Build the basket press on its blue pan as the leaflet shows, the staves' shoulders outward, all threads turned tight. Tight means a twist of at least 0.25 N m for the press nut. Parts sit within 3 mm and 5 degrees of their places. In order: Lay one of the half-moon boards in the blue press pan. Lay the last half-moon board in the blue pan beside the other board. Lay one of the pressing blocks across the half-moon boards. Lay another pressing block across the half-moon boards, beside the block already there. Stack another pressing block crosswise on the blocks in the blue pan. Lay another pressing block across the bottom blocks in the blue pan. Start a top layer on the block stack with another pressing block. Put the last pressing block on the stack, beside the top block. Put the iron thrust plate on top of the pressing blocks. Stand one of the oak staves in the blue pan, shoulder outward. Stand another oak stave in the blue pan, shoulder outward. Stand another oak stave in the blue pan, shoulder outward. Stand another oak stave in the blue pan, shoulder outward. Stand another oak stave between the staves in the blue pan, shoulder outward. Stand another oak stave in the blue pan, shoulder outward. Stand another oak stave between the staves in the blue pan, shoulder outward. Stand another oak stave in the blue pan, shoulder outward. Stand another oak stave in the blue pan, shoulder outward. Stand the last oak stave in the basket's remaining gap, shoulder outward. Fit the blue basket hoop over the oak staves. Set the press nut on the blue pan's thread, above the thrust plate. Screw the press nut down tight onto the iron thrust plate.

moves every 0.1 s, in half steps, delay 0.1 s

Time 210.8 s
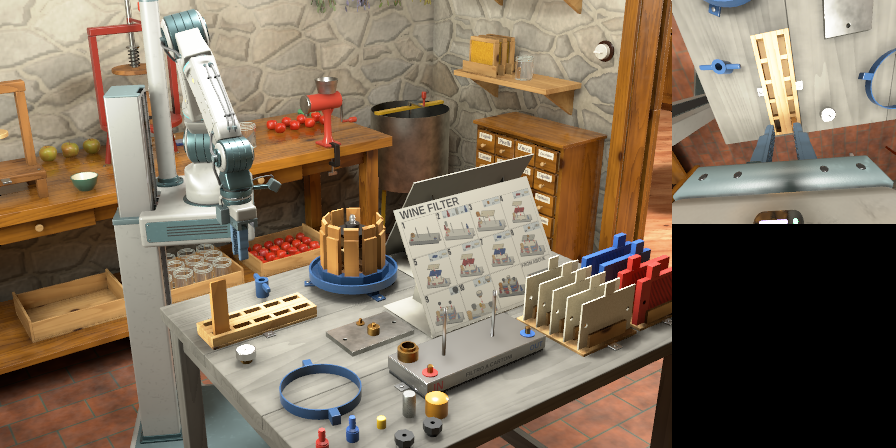C521 R442667643500600500548500412026e412552706

R446516435500490500500
R465510456498492500500
R483504479
hold
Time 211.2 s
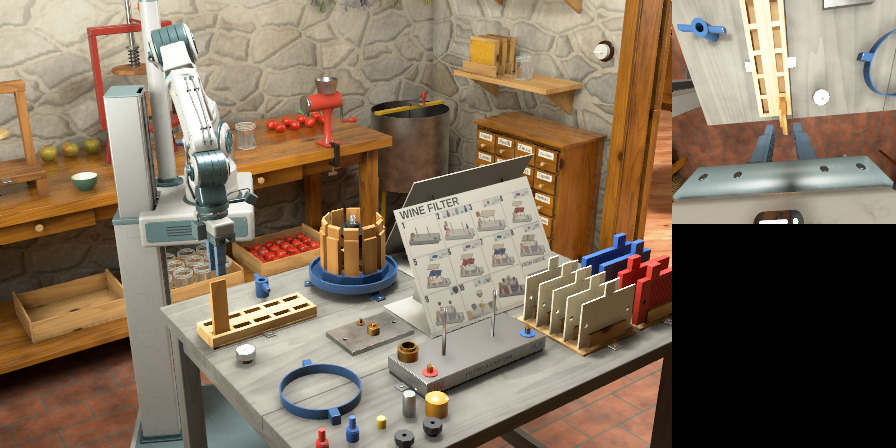C521 R432670631500600500554500416026e406559697

hold
hold
R502518500
R502538500
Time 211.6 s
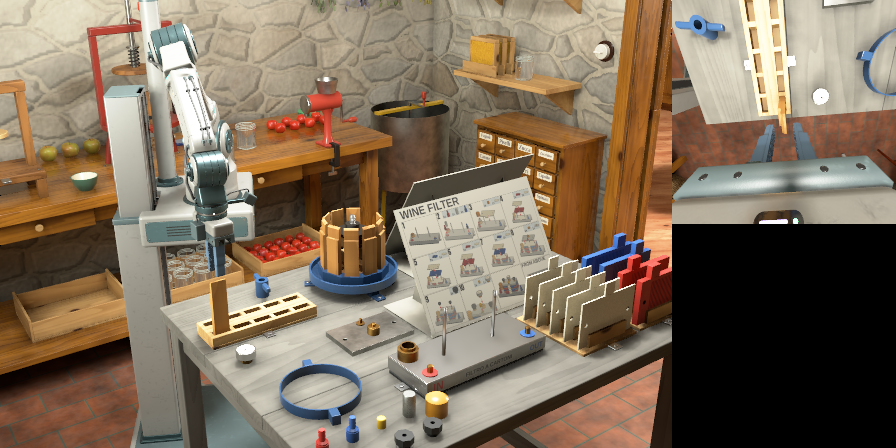C521 R432670631500600500554500416026e406559697

R502550502
R502546500
R500534502
R500524500
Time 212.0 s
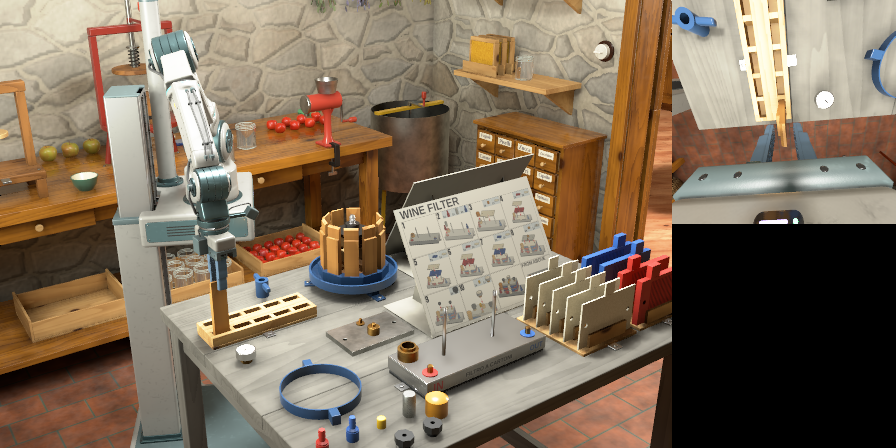C521 R433679631500600500554500416026e407562693

R500512500
hold
hold
R500498502500500500474
hold
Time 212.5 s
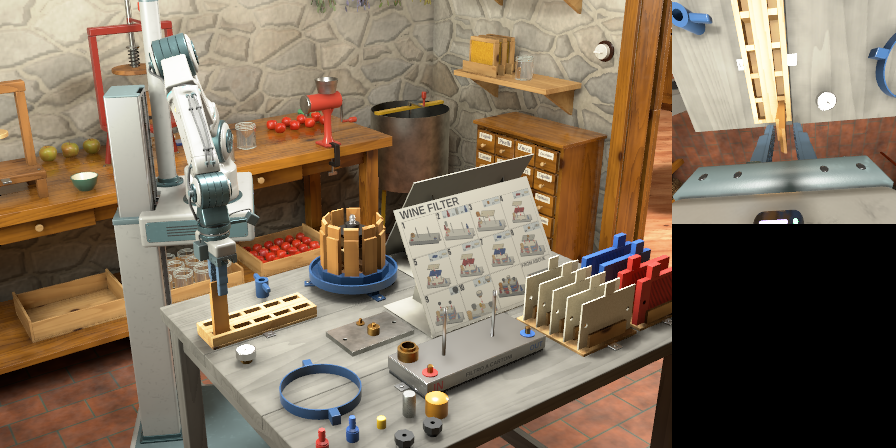C521 R432682631500600500554500416026e407564692

R500500500
hold
R500486500
R500460500
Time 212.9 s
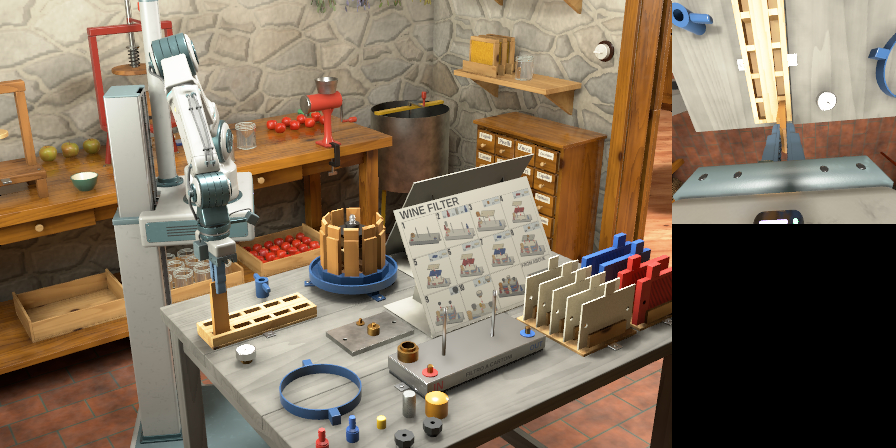C521 R432682631500600500554500416007e407564692

R500434500
R500422502500502500500
R511420513500508500500
R534420534500516500500
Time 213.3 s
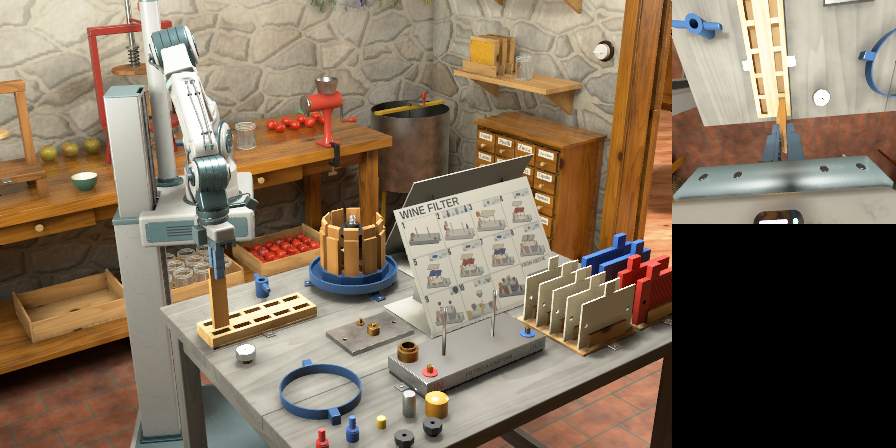C521 R432671631500600500553500415007e407559697

R557428557500522500500
R572440574500524500500
R577452579502524500500e529462560
R579458581502524500500e527468558
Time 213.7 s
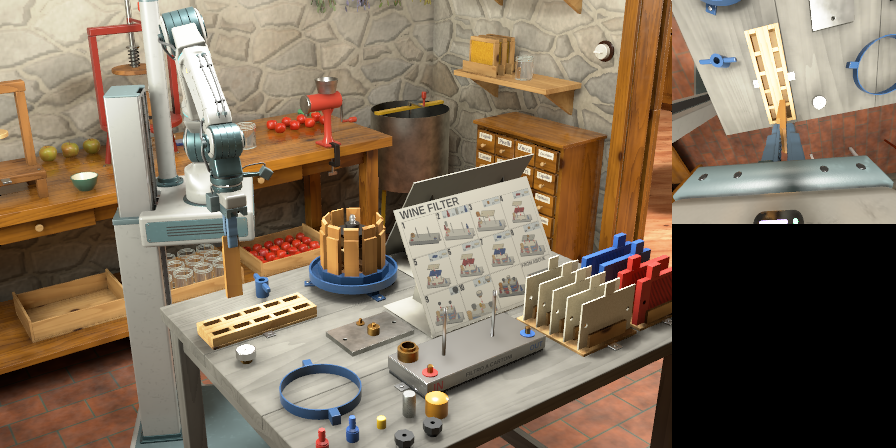C521 R442656641500600499541499409007e411550709

R579458581500524500500e527470558
R579458583500524500500
R579458583500522500500
R579460581502522500500
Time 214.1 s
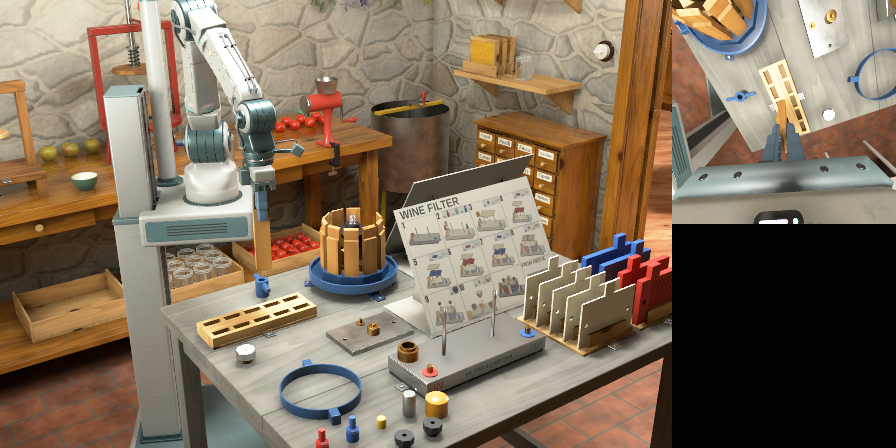C521 R458648657500600499526499403007e417544721

R579458581500522500500
R579458581500524500500
R579458583500524500500
R579458581500524500500
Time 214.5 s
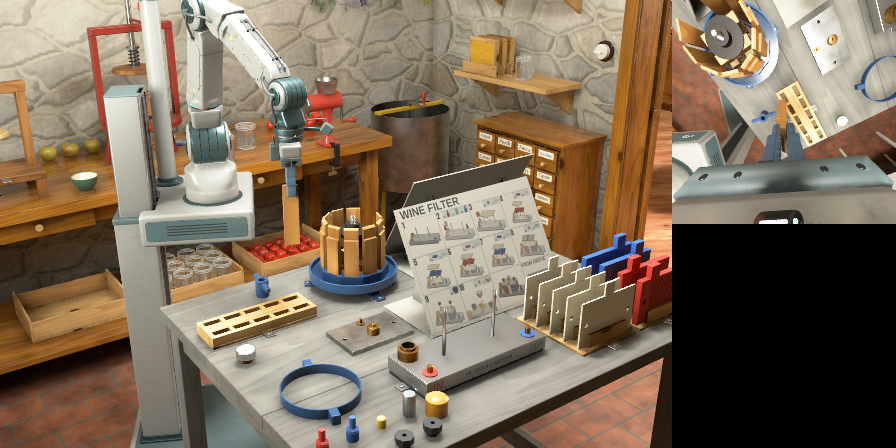C521 R474640674500600499510499401007e421540732

R579458581500522500500
R579458581500522498500
R581458581500524498500
R579458581502524500500
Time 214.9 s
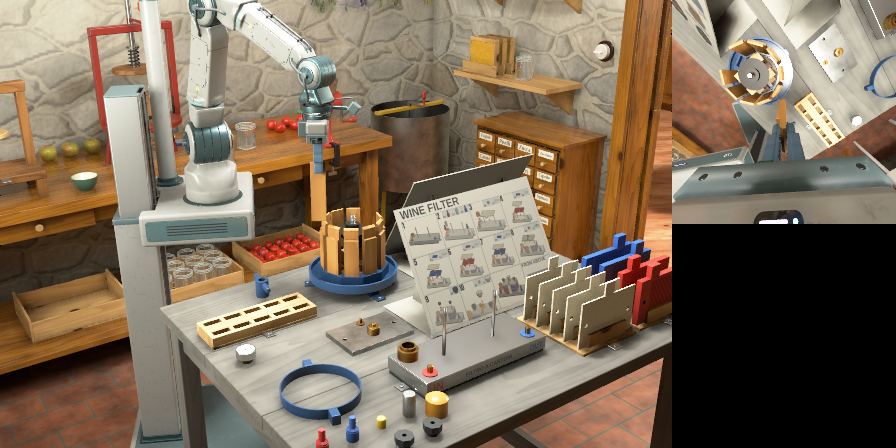C521 R490631690500600499494499400007e424539739

R581460581502522500500
R581460581500522500500
R579474581500526498500
R577498579500532498500e537512486
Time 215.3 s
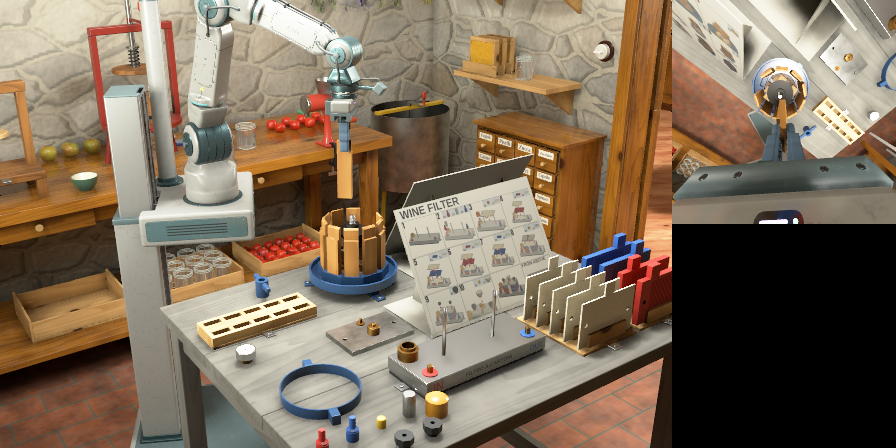C521 R506623706499600500478500402007e428539741

R564540564500534498500
R542582539500532500500
R519610519500528500500
R506620506500524498500
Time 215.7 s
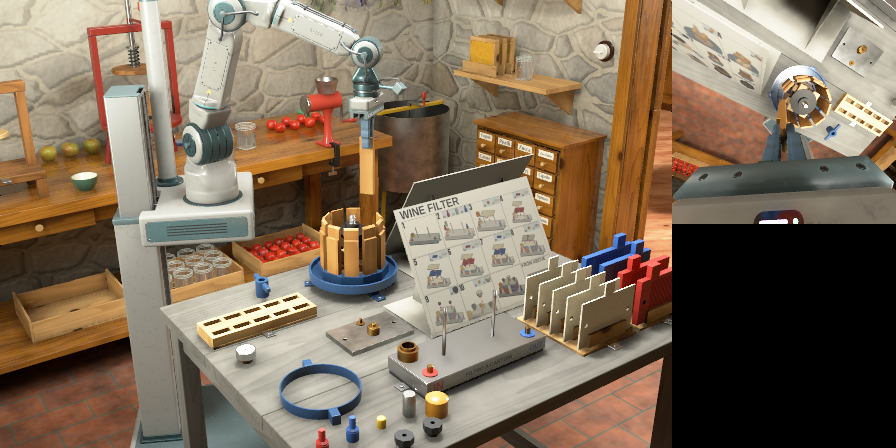C521 R518629719500600500458500409007e437542737

R500620500500524498500
R498620500500524498500
R498610500500520500500
R500594500500516500500
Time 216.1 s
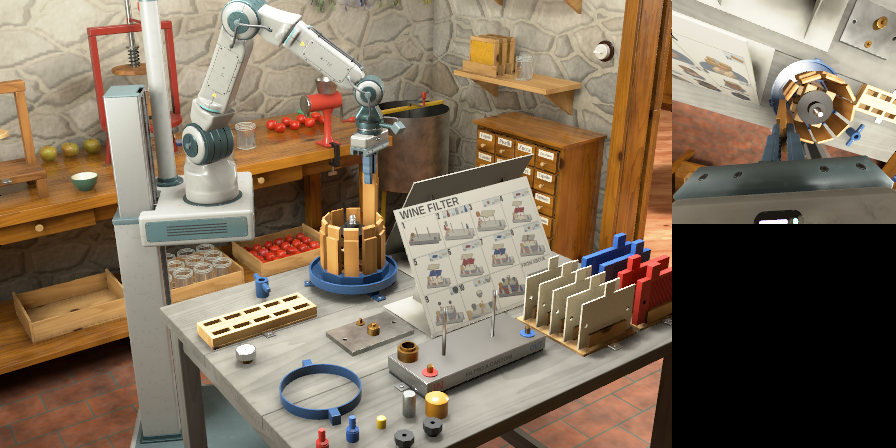C521 R519653720500600500442500418007e446547732

R500564500500510500500e529522478
R498530500
hold
hold
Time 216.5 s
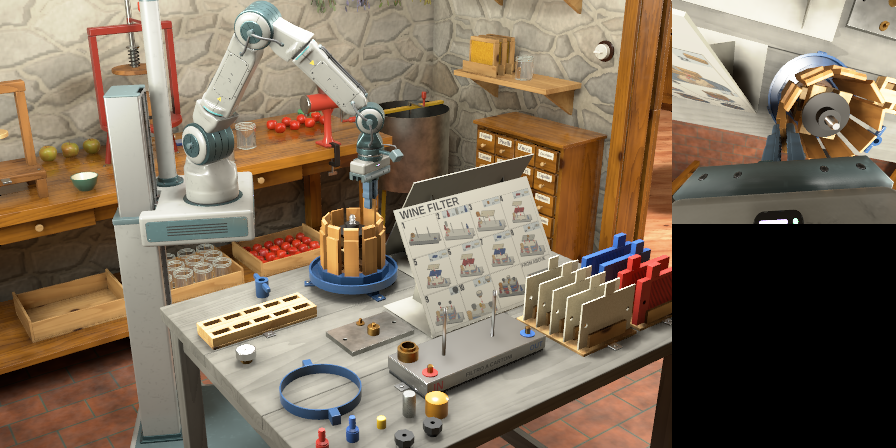C521 R519667720500600500436500423007e452551728

hold
R500512498
R500526498502500498500
R500536498
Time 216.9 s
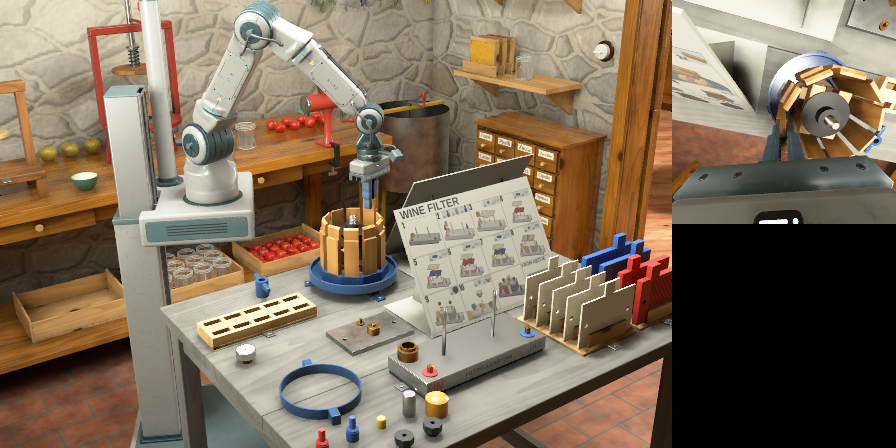C521 R519668720500600500436500423007e452551728

R500536498
R500528500
R500516500
R500506500
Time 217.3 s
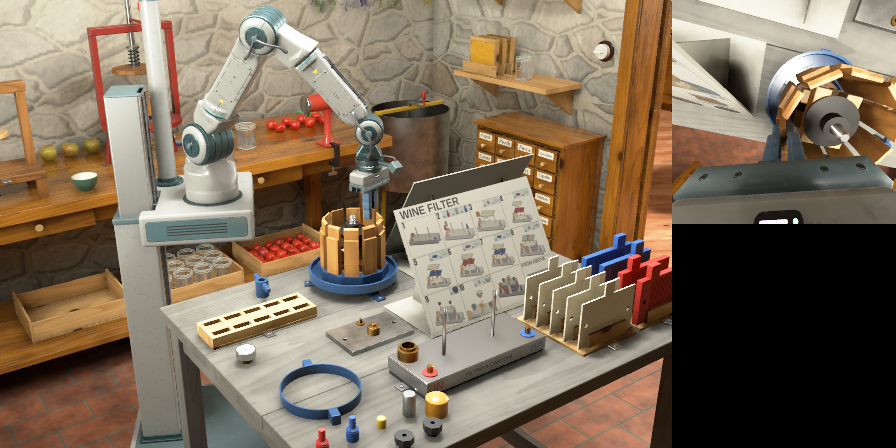C521 R519675720500600501436501423007e456554726

hold
hold
R500502500500500500513
hold
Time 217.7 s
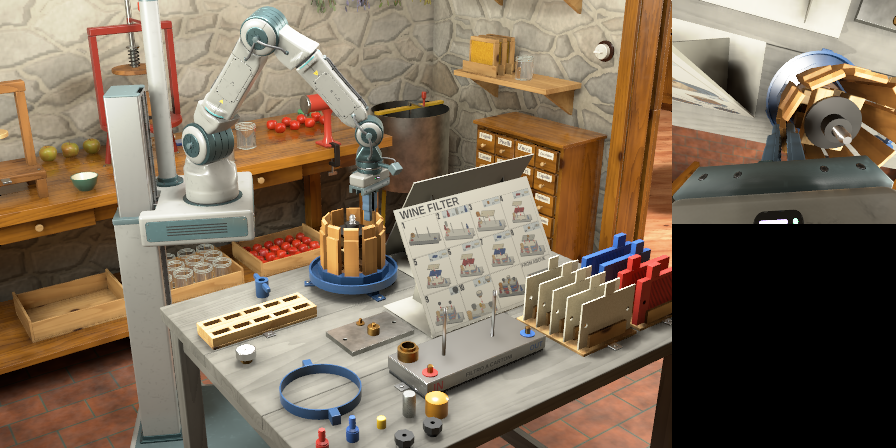C521 R519675720500600501436501423007e456554726

hold
hold
R498484500
R498460500
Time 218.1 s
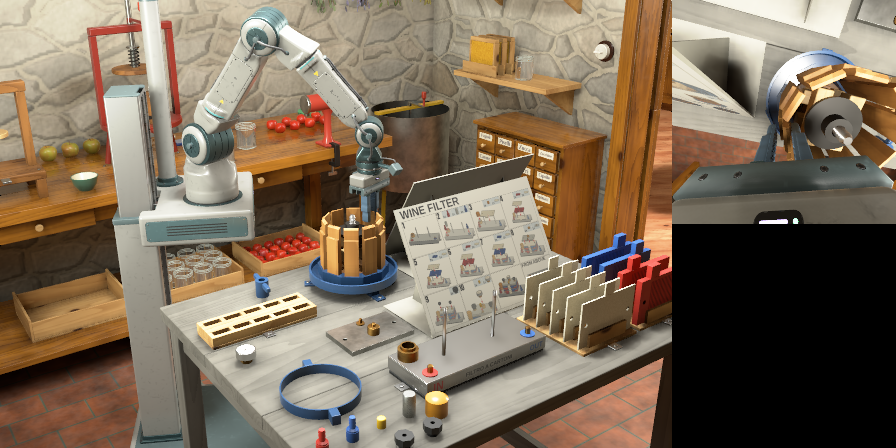C521 R519676720500600501436501423020e456554726

R498432500500490500500
R500412496500472500500
R495410482500452500500
R486422459500434500500
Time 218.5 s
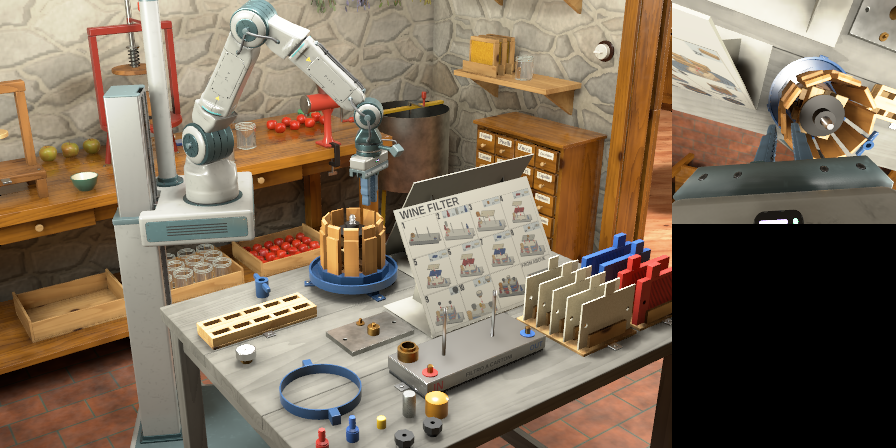C521 R519662719501600501446501416020e450550728

R478454433500428502520e460496470
R473492410500428502500
R470524396500434502500
R468540394500438500500
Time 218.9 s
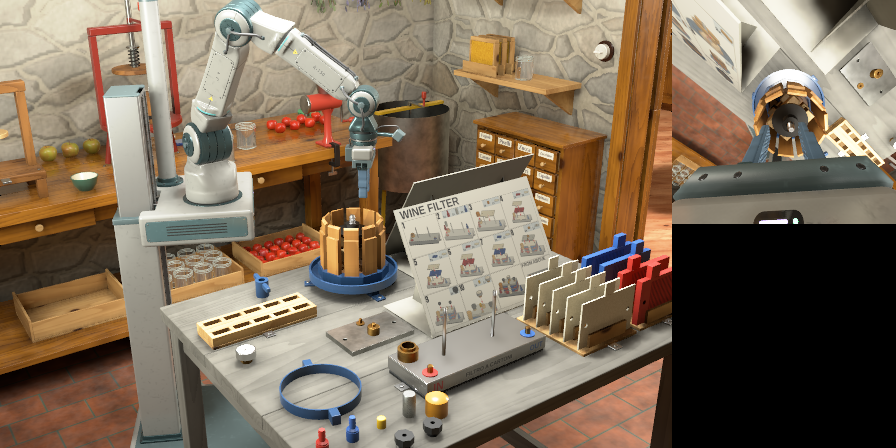C521 R514654705500600501491501400040e442548724

R466544396500442500500
R466546396500442500500
R466546394500442500500e480542425
R468546394500442500500e478548425
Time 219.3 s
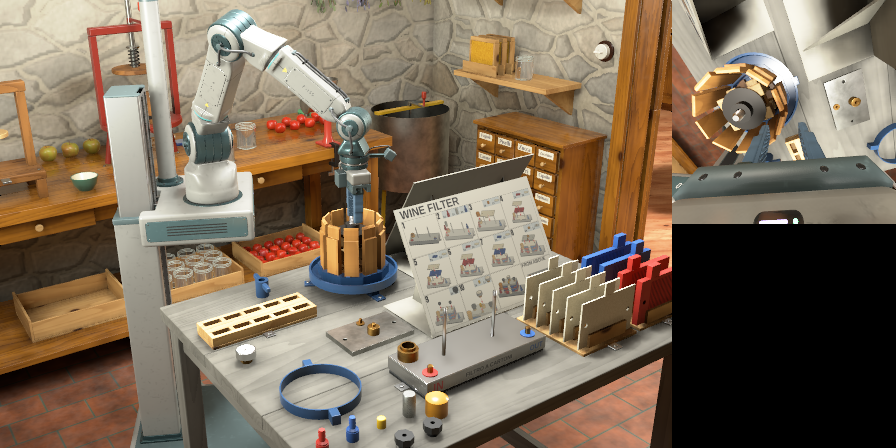C521 R508663684500600501532501405040e439554710

R468544396498444500500e476550428
R468544396498444500500
R468544396500442500500
R468546396500442500500
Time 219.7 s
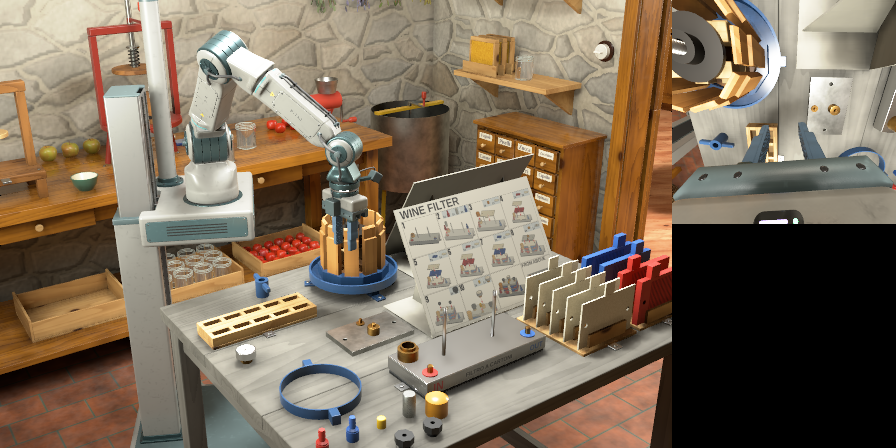C521 R501672663500600501566501425040e434564696

R468546396500442500500
R468544396498444500500
R468544396498444500500
R468544396498442500500
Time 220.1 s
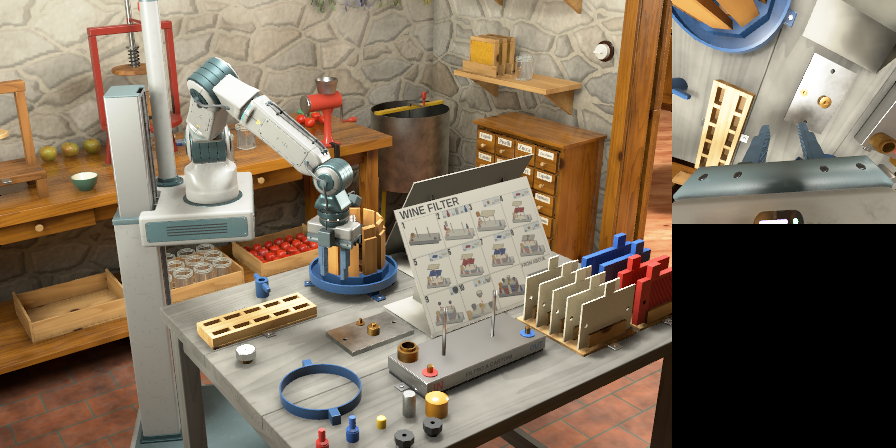C521 R494682639499600500592501460040e429581681

R468546396500442500500
R468544394500442500500e483590453
R468546394500444498500
R470544394500444498500
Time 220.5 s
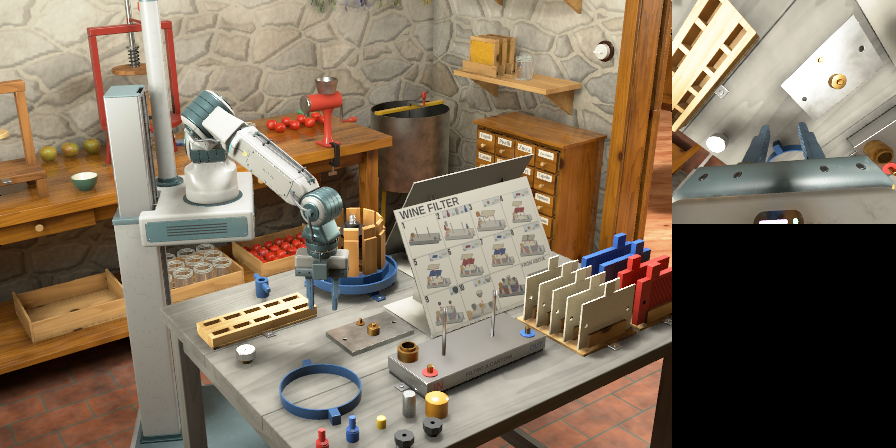C521 R489690621499600501600501495040e427594673

R474540404498448500500
R479534421498454500500
R485522447498468500500
R492510473
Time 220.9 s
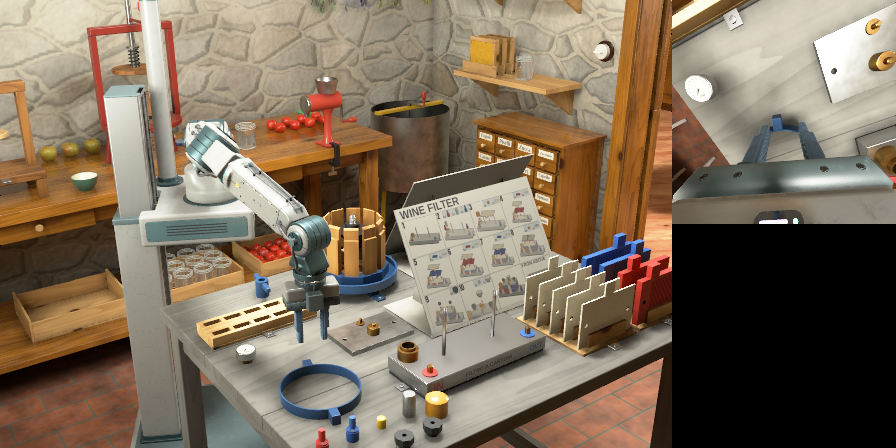C521 R483698603500600501596500528040e428612668

hold
hold
hold
hold
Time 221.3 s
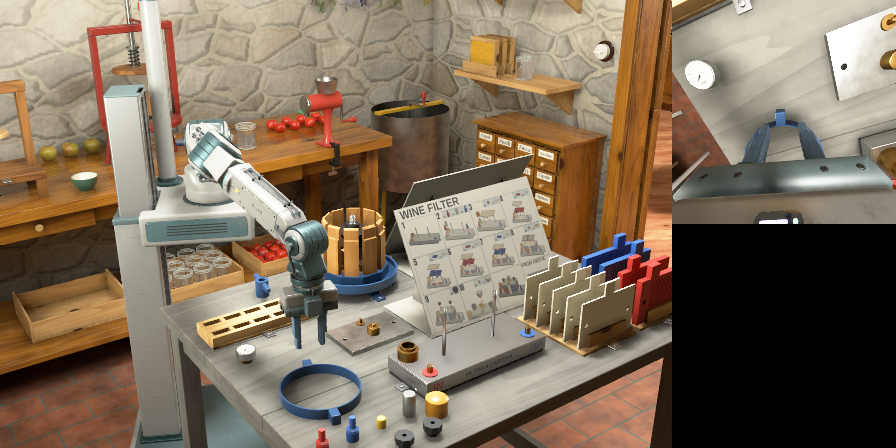C521 R482699601500600500595500531040e430615667

R494520500
R488542499
R488558499
R494554500
R500544500
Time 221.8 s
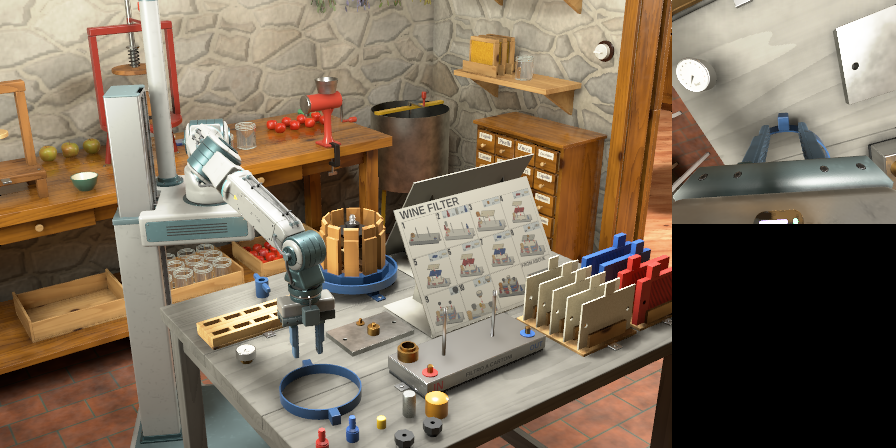C521 R481706601500600500595500531040e429619667

R502530496
R502522494
R502516492
R500510494
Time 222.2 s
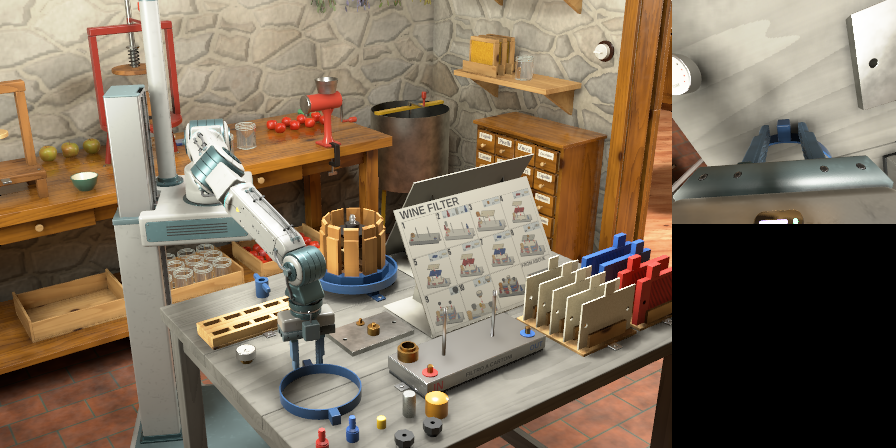C521 R481713600500600500595500531040e431624667

hold
hold
R500500500500500500460
hold
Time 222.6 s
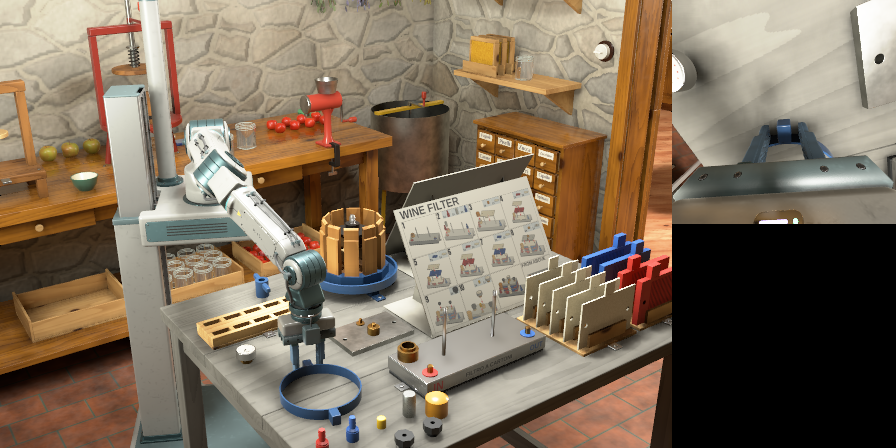C521 R481714600500600500595500531040e432626667

hold
hold
R502496500
R502472500500502500500
R502444504500504500500
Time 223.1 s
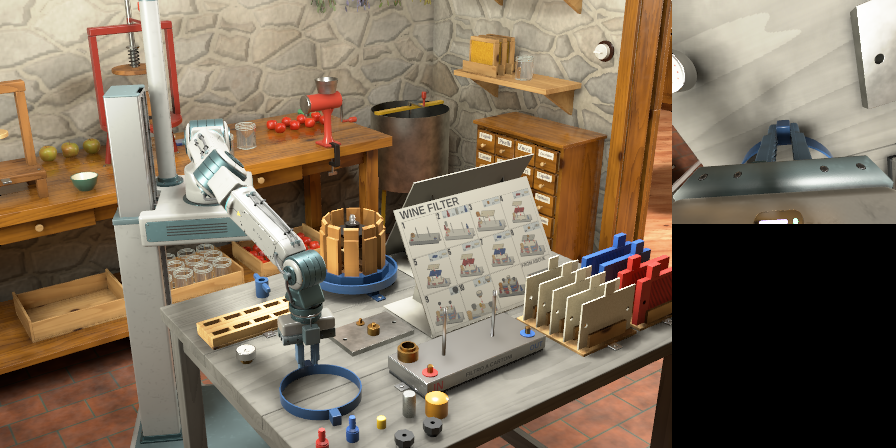C521 R481714600500600500595500531018e432626667

R507414516498514498500e476428503
R512400535496524498500e470408506
R523402555496532500500e471398514
R530414576498532500500e479398521
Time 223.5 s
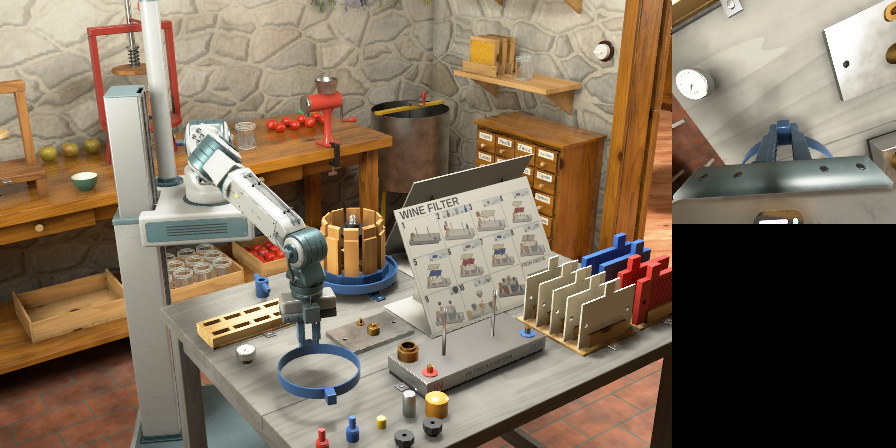C521 R482700603500600501598500522018e428614667

R533428588498530500500
R535438594498530500500
R538444598498530500500
R540450601500528500500
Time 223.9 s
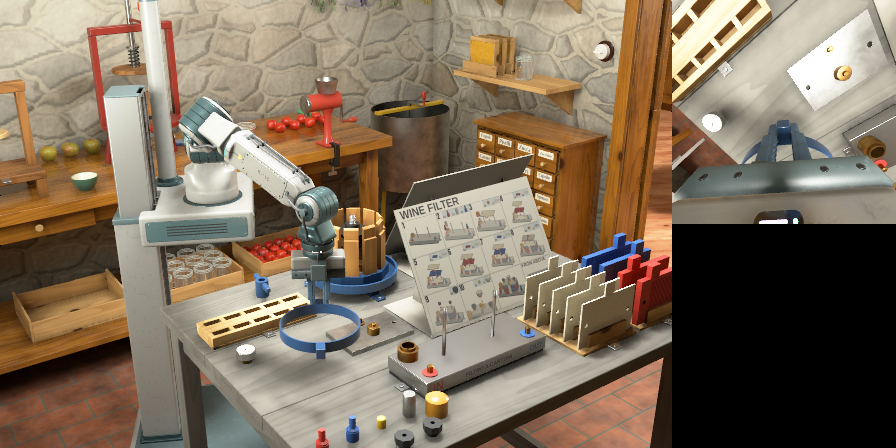C521 R489684621500600500600500497018e426591675

R540456601498526500500
R540460603498526500500
R540462605498526500500
R540462607498526500500e517444545
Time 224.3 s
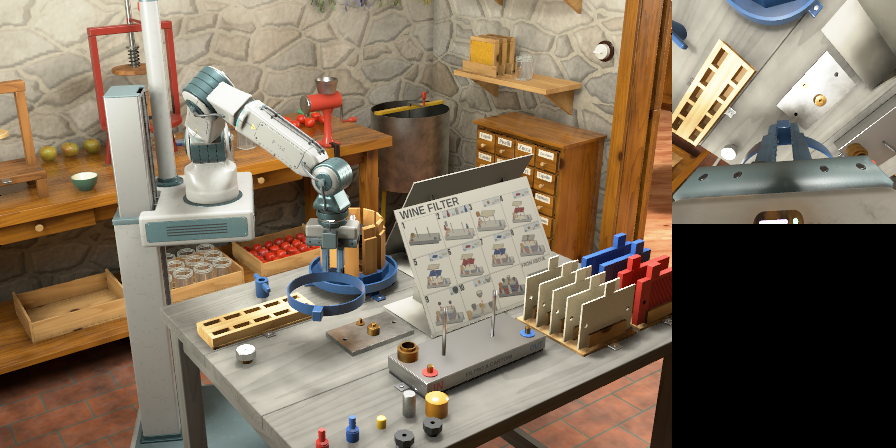C521 R496677639500600500598500480018e428580681

R540462605498526500500e519448545
R542464605498526500500
R542464603498526500500
R542464605498526500500
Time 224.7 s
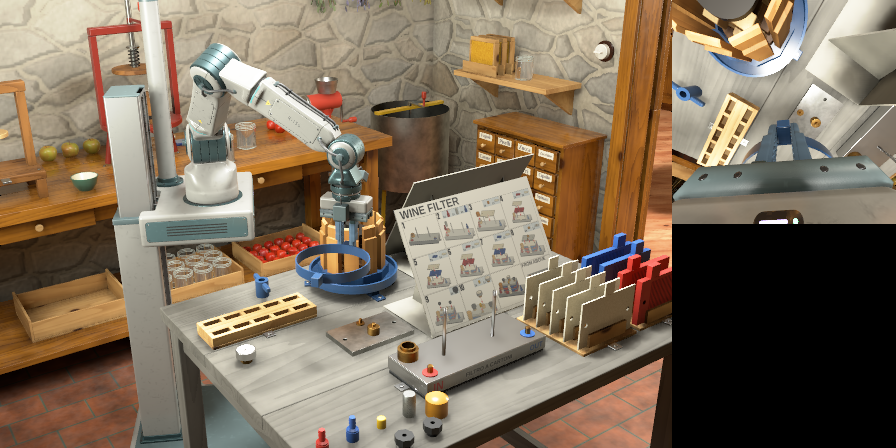C521 R504670660500600500593500462018e432569690

R540464605498526500500
R540466605498526500500
R540468605500526500500
R540470605500526502500
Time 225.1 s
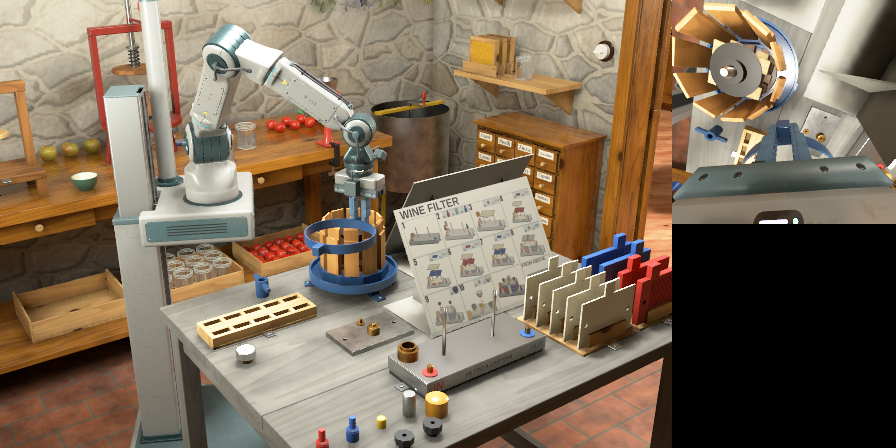C521 R512663681500600499584500445018e438561701

R540474605498528502500e533480548
R542480607498530502500
R542492607498532500500
R538504600498534500500
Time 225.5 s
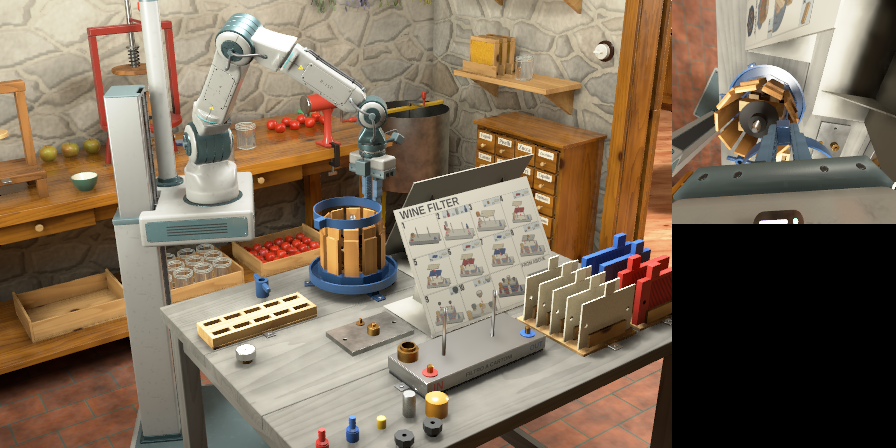C521 R521658702499600500571500429018e444556711

R530526574498528502500
R517542543500522502500
R505534516
R500512504
